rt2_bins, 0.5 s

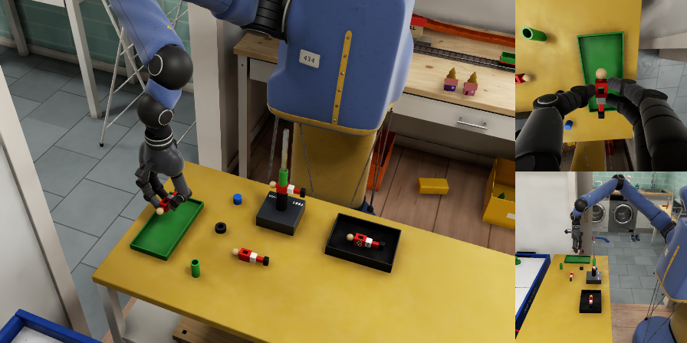R 785 -213 102, 0 -1 -100, -17 -99 1, 15, tips 0 -19 176, 15 18 178, -15 18 178. Camera 1595 313 1042, -70 -26 -67, -36 93 2

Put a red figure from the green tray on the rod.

0 109 160 207 128 127 60 254 128 127 129 128 130 129 128 130 129
